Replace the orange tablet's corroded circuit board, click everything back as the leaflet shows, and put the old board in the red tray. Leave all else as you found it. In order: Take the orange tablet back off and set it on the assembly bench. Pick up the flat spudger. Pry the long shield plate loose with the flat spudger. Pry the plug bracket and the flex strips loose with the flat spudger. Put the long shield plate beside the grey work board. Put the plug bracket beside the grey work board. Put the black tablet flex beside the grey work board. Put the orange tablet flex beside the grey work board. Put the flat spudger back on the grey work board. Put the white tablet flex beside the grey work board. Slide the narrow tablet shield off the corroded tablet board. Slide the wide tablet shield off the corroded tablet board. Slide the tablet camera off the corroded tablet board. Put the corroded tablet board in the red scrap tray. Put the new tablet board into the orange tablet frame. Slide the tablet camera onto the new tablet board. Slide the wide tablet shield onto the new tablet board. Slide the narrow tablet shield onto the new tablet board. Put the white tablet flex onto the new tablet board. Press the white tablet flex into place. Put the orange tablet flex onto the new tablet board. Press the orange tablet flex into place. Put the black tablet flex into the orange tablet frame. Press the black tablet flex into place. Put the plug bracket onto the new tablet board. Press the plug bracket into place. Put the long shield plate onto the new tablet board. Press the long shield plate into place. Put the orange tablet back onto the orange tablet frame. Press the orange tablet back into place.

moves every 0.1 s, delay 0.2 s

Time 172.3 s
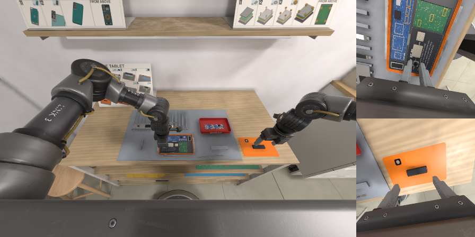C552 R619652317500600500600500500086e650551275 L482664321500600500499500400019e434558326 E500552

hold
L500500500500501500497
hold
L500500500500500500497
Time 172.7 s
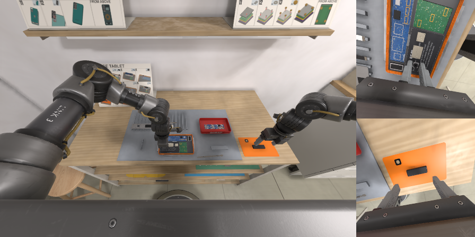C552 R619652317500600500600500500086e650551275 L483665322500600500499500400019e434559326 E500552

hold
L500500500500500500497
hold
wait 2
L500498500
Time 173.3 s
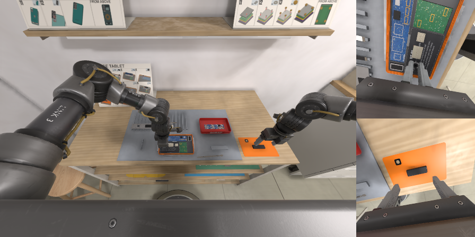C552 R619652317500600500600500500086e650551275 L483665322500600500499500400014e434559326 E500552

L500496502
L501495508
L502495514500499500500
L504496520
L504498523500499500500
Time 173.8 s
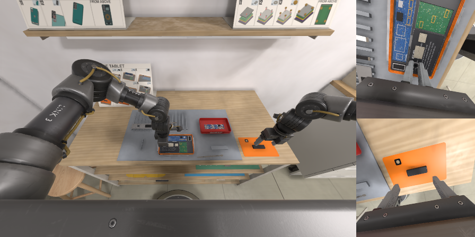C552 R619652317500600500600500500086e650551275 L483664324500600500499500400014e434558326 E500552

L504500520
L502500514500499501500
L501501507497499504500
L500502504493499508500
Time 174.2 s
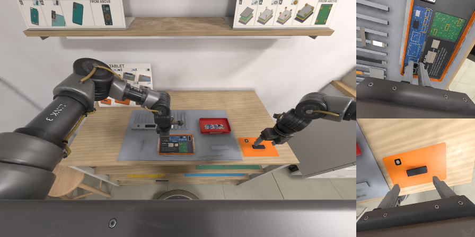C552 R619652317500600500600500500086e650551275 L485663331500600500500500400014e436557326 E500552

L501504502492500509500
L501505502493500508500
L500505501495500505500
L499504500
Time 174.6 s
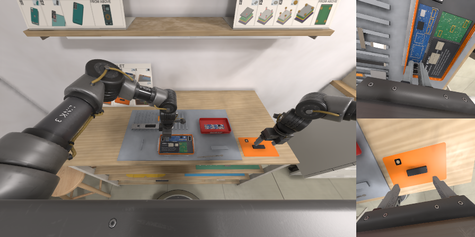C552 R619652317500600500600500500086e650551275 L485664333490599491501491400014e443558326 E500552

hold
hold
L501500501
hold
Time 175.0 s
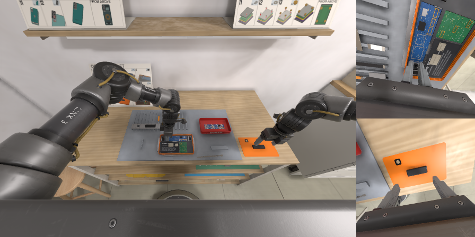C552 R619652317500600500600500500086e650551275 L485665333487598488502488401014e448559326 E500552

L502500502
L502500502
L501501501502500498500
L500501501505500495500
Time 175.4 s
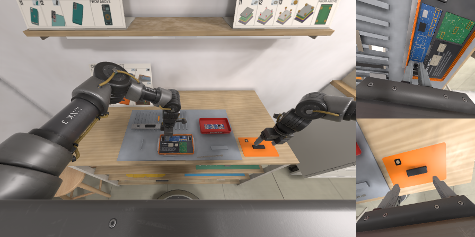C552 R619652317500600500600500500086e650551275 L485665334487598488502488401014e448559325 E500552

L500501500508500493500
L499501500508500492500
L499501500507500493500
L499501500504500495500
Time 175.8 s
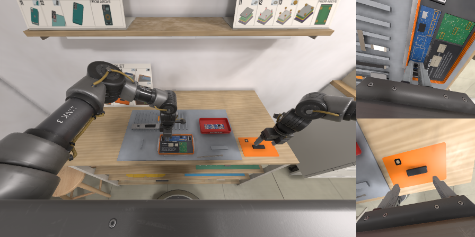C552 R619652317500600500600500500086e650551275 L486666334494600495501495400014e444559326 E500552

hold
hold
L500500500500500500507
hold
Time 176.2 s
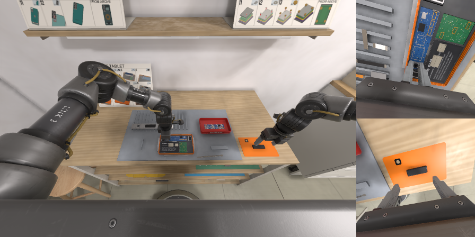C552 R619652317500600500600500500086e650551275 L485666334500600500501500400014e437559326 E500552

hold
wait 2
L500497499500500499500
L499493498500500496497
L497489494500500488500
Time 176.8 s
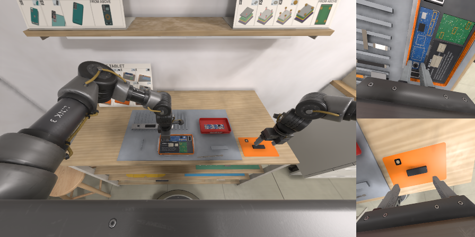C552 R619652317500600500600500500086e650551275 L485666334500600500501500400021e437559326 E500552

L494488490500500478500
L492488485500500467497e407512482
L490488482500500459500
L489487481500500457500
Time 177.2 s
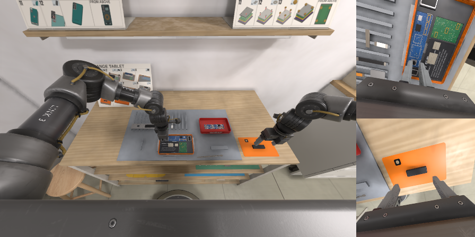C552 R619652317500600500600500500086e650551275 L484663332510600500501500400018e423558325 E500552

L490486482500500459500
L492488487501500467500
L494492491501500477500
L497496496500500487500
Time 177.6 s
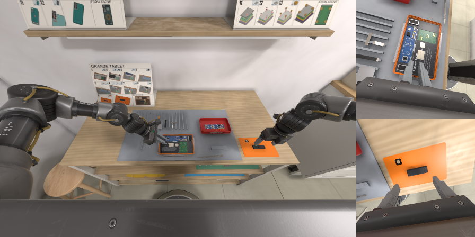C552 R620652317500600500600500500086e651551275 L481658325563577500501499400015e387570310 E500552

hold
hold
hold
L508503499500500497500
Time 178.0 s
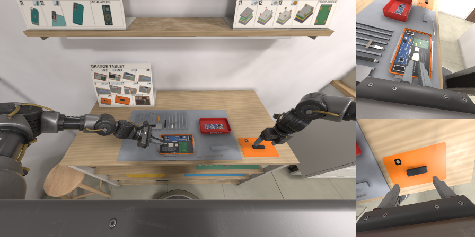C552 R619652317500600500600500500086e650551275 L479655323578562500501500400015e377577301 E500552

L517507499500500494500
L525512499501500491500
L528515500501500490500
L522515500500500492500
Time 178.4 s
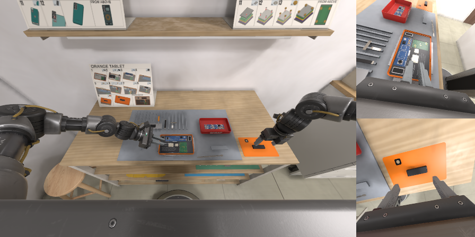C552 R619652317500600500600500500086e650551276 L482657323581559500501500400015e378580302 E500552

L514513500
L505510500
L502507499e504503502
Le502500502
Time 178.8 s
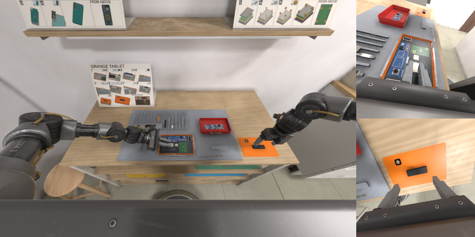C552 R619652317500600500600500500086e650551275 L490662323586551500500500400015e384589302 E500552

hold
L499504500500500501497
hold
hold
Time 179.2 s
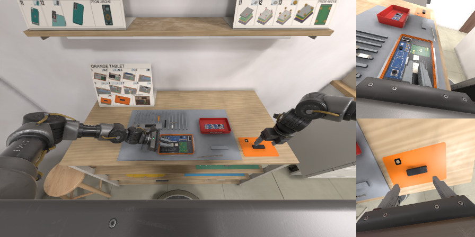C552 R619652317500600500600500500086e650551276 L492663323587549501500500400015e385589303 E500552

L498504499500500501496
hold
hold
hold
L499504500499499502497
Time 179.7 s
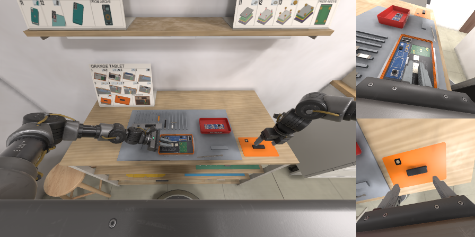C552 R619652317500600500600500500086e650551276 L492663323587549501500501400015e385590302 E500552

hold
L499504499499500501497
hold
hold
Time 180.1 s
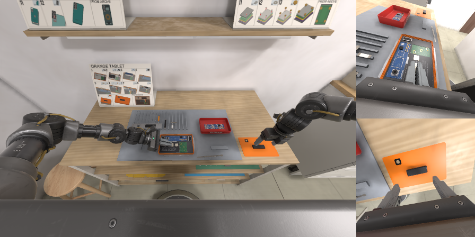C552 R619652317500600500600500500086e650551276 L492663323587549501501500400005e385589302 E500552

L499505499500500502500
hold
L499505499500500502509
hold
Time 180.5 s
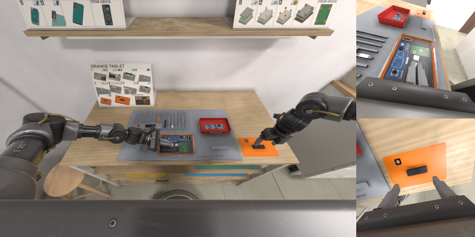C552 R619652317500600500600500500086e650551276 L492663323587549501501501400003e385590302 E500552

hold
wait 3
L499503500
L499501500500499501500
L500498505
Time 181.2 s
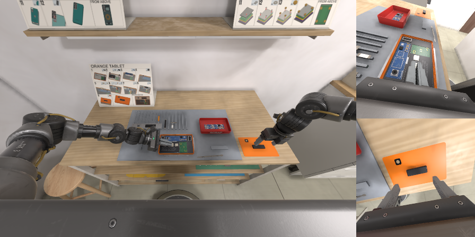C552 R619652317500600500600500500086e650551276 L492663323587549501501501400004e385590302 E500552

L501496510500499500500
L503495519
L503497523
L503499522
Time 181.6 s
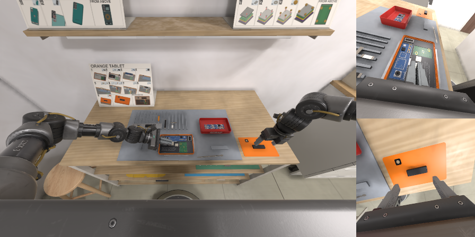C552 R619652317500600500600500500086e650551275 L492662324587550502502501400004e385589303 E500552

L502500515
L501500509499500502500
L500500505497500504500
L500502503496500504500
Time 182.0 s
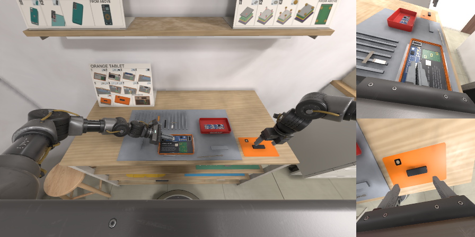C552 R619652317500600500600500500086e650551275 L493662333587550502502500400004e388588305 E500552

L500505502496500504500
L500505501
hold
hold
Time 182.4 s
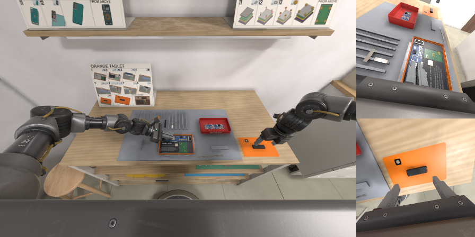C552 R619652317500600500600500500086e650551275 L493663334584554499502496400004e391587307 E500552

L500500500
L501500501
L502500501
L502500502
L502500502
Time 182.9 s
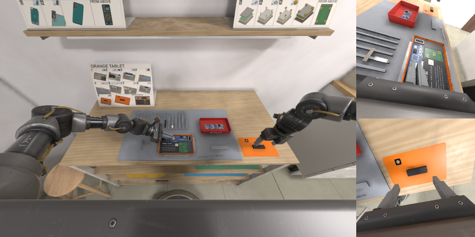C552 R619652317500600500600500500086e650551275 L493663334584555499502495400004e391587308 E500552

L501500501501500499500
L500500500502500498500
L499501500504500496500
L499501500504500496500
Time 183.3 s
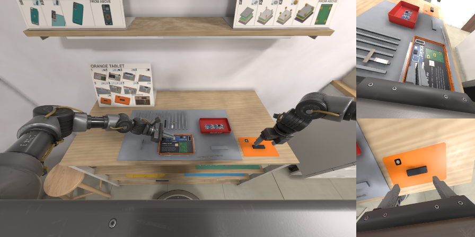C552 R619652317500600500600500500086e650551275 L494663335584554499502496400004e392587308 E500552

L499502499503500497500
L499501499502500498500
hold
hold
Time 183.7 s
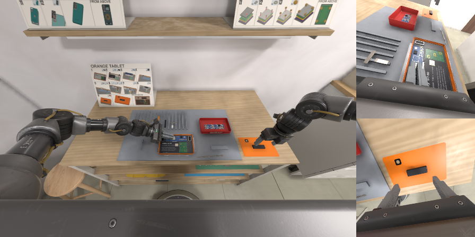C552 R619652317500600500600500500086e650551275 L494663335586551501502500400004e391589306 E500552

hold
L500501500500500500510
L500501500500500500509
hold
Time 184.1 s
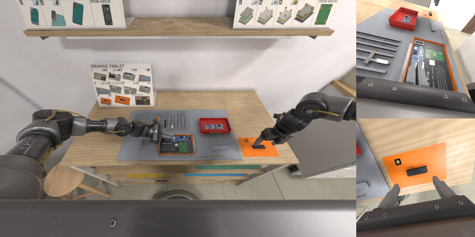C552 R619652317500600500600500500086e650551275 L494664334587549502502501400004e390590306 E500552

hold
L499500499
L498498499
L496493495500500502500
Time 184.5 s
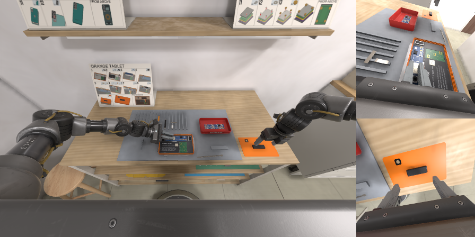C552 R619652317500600500600500500086e650551275 L494664335587549502502501400013e390590306 E500552

L493488490500500504500
L491484482499501507500
L489484476499501509500
L490486476499501509500e488477501
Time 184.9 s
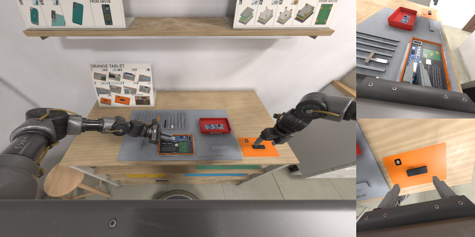C552 R619652317500600500600500500086e650551275 L492660332585552502502501400013e388587305 E500552

L492491481500501507500e492483501
L496494489500500504500e496489501
hold
hold
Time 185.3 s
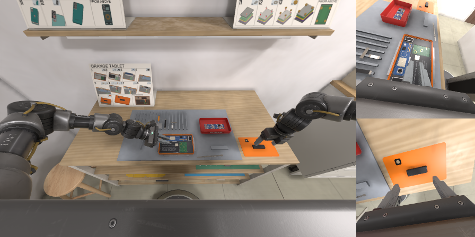C552 R619652317500600500600500500086e650551275 L488655324579561501501501400013e383579306 E500552

hold
hold
L505502499500500498500
L512504499500500496500
L520508499500499493500
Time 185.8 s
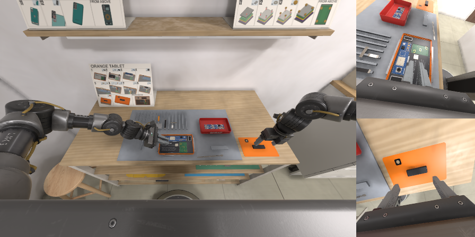C552 R619652317500600500600500500086e650551275 L488655323579562501501501400013e383578306 E500552

L525511500500499491500
L524513499500499491500
L519512500500499494500
L512511500500499497500
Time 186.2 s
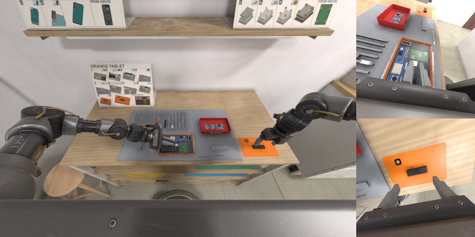C552 R619652317500600500600500500086e650551275 L496659322584554501502500400013e386585305 E500552

L506509500
L502507499
L500505500
hold
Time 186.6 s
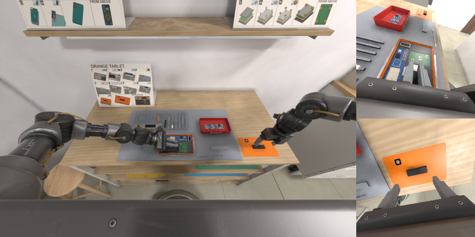C552 R619652317500600500600500500086e650551275 L500663322587550502503500400013e391591305 E500552

hold
L499504499500500501497
hold
hold
L498504500500500501497
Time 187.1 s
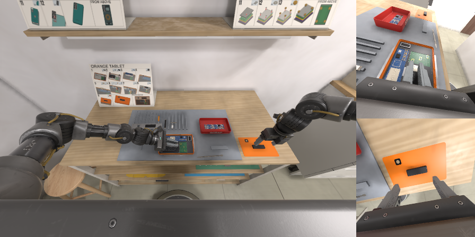C552 R619652317500600500600500500086e650551276 L501663323587549502503500400013e391592305 E500552

hold
hold
hold
hold
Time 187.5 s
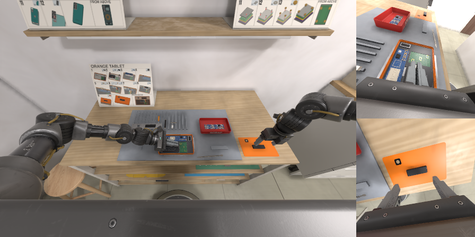C552 R619652317500600500600500500086e650551276 L501663323587549503503501400004e391592305 E500552

L499503499
L499501500
L500498504
L500496511500500500500
L501495519
L501497524
L501498522500501500500
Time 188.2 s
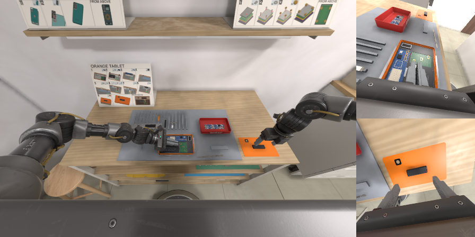C552 R619652317500600500600500500086e650551275 L501662324587549502503500400004e391591305 E500552

L501500516
L500501509499501502500
L500501505497500504500
L500502502496500504500
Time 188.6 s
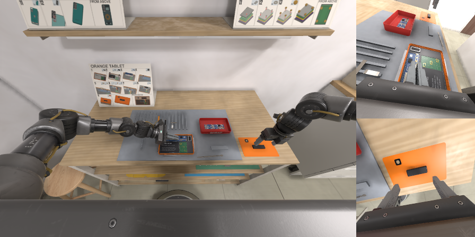C552 R619652317500600500600500500086e650551275 L501661332587549502502500400004e394590308 E500552

L500505502496500504500
L500505501
L500503500
hold
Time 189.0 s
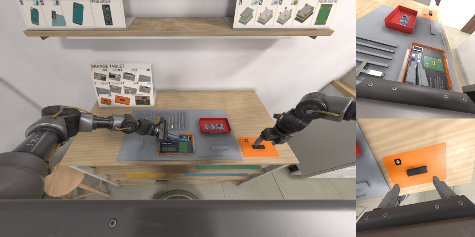C552 R619652317500600500600500500086e650551275 L501662334585553500502497400004e396588310 E500552

hold
L501500501
L502500502
L502500502
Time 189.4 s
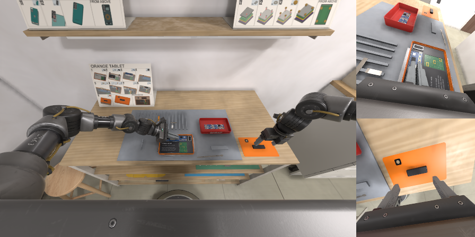C552 R619652317500600500600500500086e650551275 L501663334584554499502495400004e397589310 E500552

L502500502
L501500501501500499500
L500500500502500498500
L499501499504500497500
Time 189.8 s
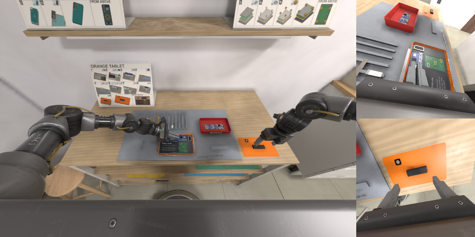C552 R619652317500600500600500500086e650551275 L502663335584554499501495400004e398589310 E500552

L499501499504500496500
L499501499503500497500
L499501500502500498500
hold
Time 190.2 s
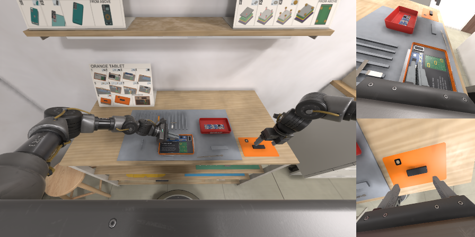C552 R619652317500600500600500500086e650551275 L502664335586552500501499400004e397591309 E500552

hold
L499501500500500500509
hold
hold
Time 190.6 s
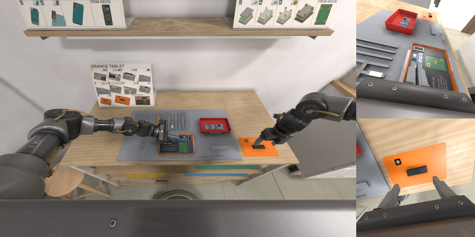C552 R619652317500600500600500500086e650551275 L502664335587549502501501400004e396591308 E500552

hold
hold
L499498500499499501500
L497495501499497502504
L495491505500490504500
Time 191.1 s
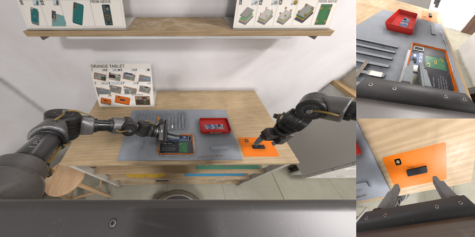C552 R619652317500600500600500500086e650551275 L502664335587549502501501400013e396592308 E500552

L494490509499482507500e489491498
L494491513497472511500e493491500
L493494517496466514500
L493495517494462515500
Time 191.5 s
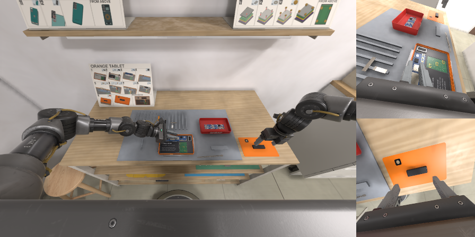C552 R619652317500600500600500500086e650551275 L500662336585552509510501401017e393589307 E500552

L492496516491462515500
L492495515489462513500
L492495514489463512500
L493495513488462510500
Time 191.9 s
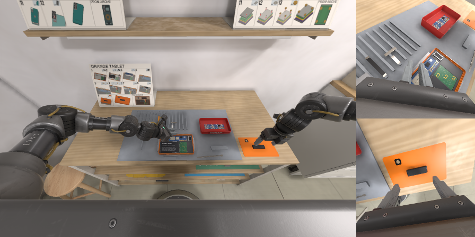C552 R619652317500600500600500500086e650551275 L497659343558570541559500419017e397587311 E500552

L492494513487461509500e565485524
L492494512485462507500e565478521
L493494510485464505500e558468518
L494495507488471503500e545469512
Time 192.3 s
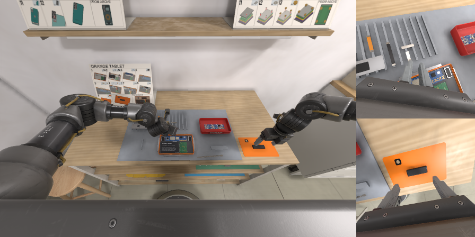C552 R619652317500600500600500500086e650551275 L494658347528582550588499452017e416582320 E500552

L495496504491480502500e532474507
L497499501495489502500e517485504
hold
hold
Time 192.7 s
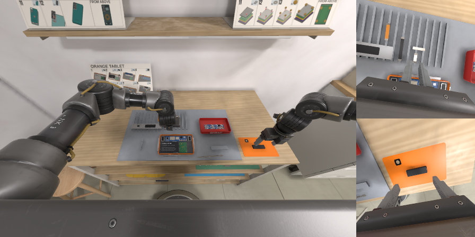C552 R619652317500600500600500500086e650551275 L491655351502591540600499496017e433571325 E500552

hold
L500503503503500500500
L501507508508501500500
L501513514514501500500
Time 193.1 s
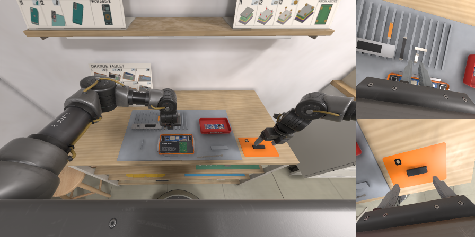C552 R619652317500600500600500500086e650551275 L491655351500592539600500500017e435569325 E500552

L501517517518501500500
L501518514516501500500
L500515509511501500500
L500509504
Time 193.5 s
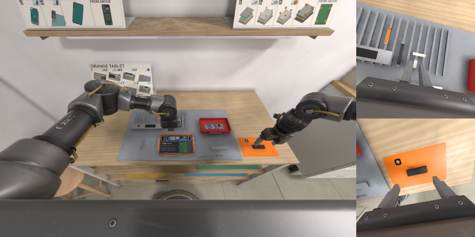C552 R619652317500600500600500500086e650551275 L492660356500585553600500499017e436574324 E500552

L500505501502500500500
hold
hold
hold
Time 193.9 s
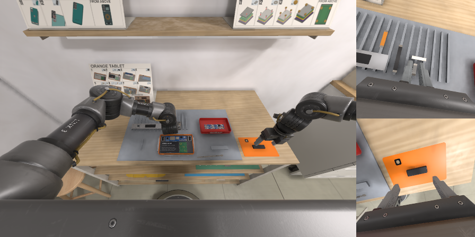C552 R619652317500600500600500500086e650551275 L492664358501579561600500499017e437578323 E500552

L500500500500500500497
hold
L500500500500500500497
hold
